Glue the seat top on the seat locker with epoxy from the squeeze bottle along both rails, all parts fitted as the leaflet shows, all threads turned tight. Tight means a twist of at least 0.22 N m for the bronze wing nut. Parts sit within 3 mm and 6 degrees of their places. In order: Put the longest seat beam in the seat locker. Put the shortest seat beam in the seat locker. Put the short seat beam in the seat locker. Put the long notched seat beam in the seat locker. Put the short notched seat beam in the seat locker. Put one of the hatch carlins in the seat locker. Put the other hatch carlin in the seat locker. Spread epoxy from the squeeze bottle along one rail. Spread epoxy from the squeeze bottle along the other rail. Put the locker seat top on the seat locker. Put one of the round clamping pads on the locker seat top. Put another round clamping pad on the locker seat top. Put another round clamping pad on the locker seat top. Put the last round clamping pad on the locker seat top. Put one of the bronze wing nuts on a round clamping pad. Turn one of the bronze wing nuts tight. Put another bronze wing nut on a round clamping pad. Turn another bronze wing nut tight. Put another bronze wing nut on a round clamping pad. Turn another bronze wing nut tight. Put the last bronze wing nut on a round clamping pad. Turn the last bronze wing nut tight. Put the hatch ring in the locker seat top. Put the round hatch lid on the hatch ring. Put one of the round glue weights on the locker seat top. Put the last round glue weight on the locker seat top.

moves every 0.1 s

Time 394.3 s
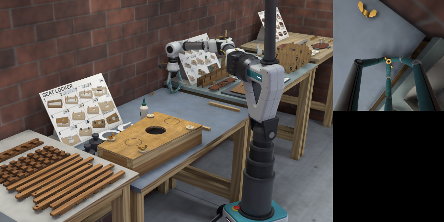C522 R513739931502600502558497582013t500487699i512507700m490506699e589651884

Rt500504499i494495498
hold
hold
R501489498
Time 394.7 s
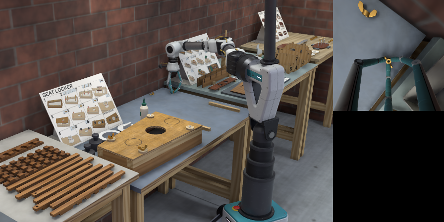C522 R513739931502600502558497582013t500487699i511507700m490505699e589651884

R501481495
R503474479e509494500
R504473460e521494499
R506479436500499500500e528495499
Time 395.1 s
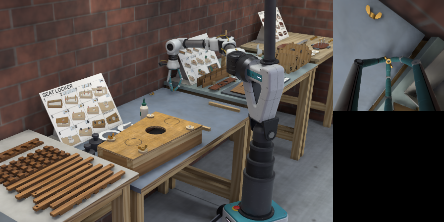C522 R513733927502600502558497582013t500487699i512507700m490505699e592649884

R507485420500496500500e531494498
R508490409499490500500e527496498
R508490405499482500500e521496498
R508488403498471500500e516498498
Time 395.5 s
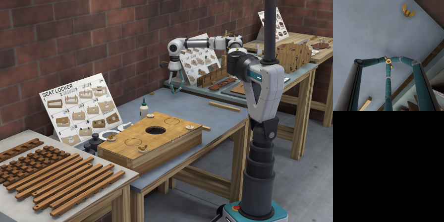C522 R515729902501600503551497586013t500487699i511507700m490505699e603647884

R508486403498462499500e509498499
R508484403497456499500e504499500
R508483404497453499500i493495497m504498499e497499501
R508482404497452499500e490500502
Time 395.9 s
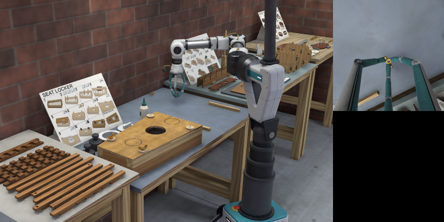C522 R517725873500600502512498599013t500487699i511507700m490505699e606646883

R507482404498451499500e480501503
R505482404498451500500e467502502
R501482405498451500500e454503502
R495482406498452500500e440504501
